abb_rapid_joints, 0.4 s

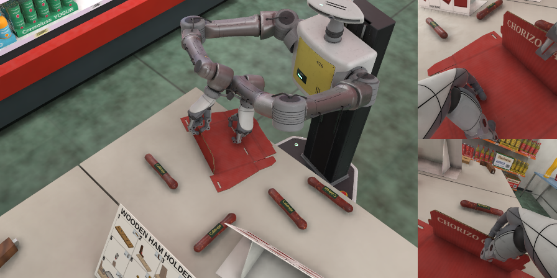R joints 78 46 -57 106 -122 84 -94, 613 -29 90, 0 26 -97, 99 -14 -3, 0, tips 21 57 115, 17 75 125, 6 47 76, -11 43 68. L joints 104 30 -95 112 -100 82 6, 487 -22 14, 24 -42 -88, -28 -89 35, 26, tips 15 -20 122, 17 -79 122, 7 -47 80, -11 -44 72. Torso joints 605. Base. Camera 1235 1050 1512, -33 -55 -76, -86 51 0
T_ROB_R: MoveAbsJ [77.7,46.1,-57.0,105.8,-121.9,83.8,-94.1], vmax, fine, tool0;
T_ROB_R: g_MoveTo 0.0;
T_ROB_R: Set_thumb [21.3,57.1,115.5];
T_ROB_R: Set_index [17.3,75.4,125.1];
T_ROB_R: Set_middle [6.4,47.3,76.3];
T_ROB_R: Set_ring [-10.6,42.9,67.6];
T_ROB_L: MoveAbsJ [104.3,30.5,-94.9,111.8,-99.7,82.4,6.0], vmax, fine, tool0;
T_ROB_L: g_MoveTo 26.5;
T_ROB_L: Set_thumb [14.7,-20.4,122.4];
T_ROB_L: Set_index [17.0,-79.3,121.6];
T_ROB_L: Set_middle [6.5,-46.9,80.1];
T_ROB_L: Set_ring [-10.6,-43.5,71.6];
Set_torso [604.7];
Set_base [0.0,0.0,0.0];

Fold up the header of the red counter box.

T_ROB_R: MoveAbsJ [77.4,46.1,-57.3,106.1,-122.4,83.9,-93.4], vmax, fine, tool0;
T_ROB_R: Set_thumb [19.2,44.2,118.5];
T_ROB_R: Set_index [17.6,81.1,124.1];
T_ROB_R: Set_middle [6.4,47.4,76.5];
T_ROB_R: Set_ring [-10.6,43.0,68.9];
T_ROB_L: MoveAbsJ [102.9,30.9,-95.2,111.9,-101.1,80.6,6.0], vmax, fine, tool0;
T_ROB_L: g_MoveTo 38.5;
T_ROB_L: Set_thumb [14.3,-20.8,122.9];
T_ROB_L: Set_index [11.9,-103.1,125.0];
T_ROB_L: Set_middle [6.6,-47.0,80.2];
T_ROB_L: Set_ring [-10.6,-43.7,71.1];
Set_torso [603.7];
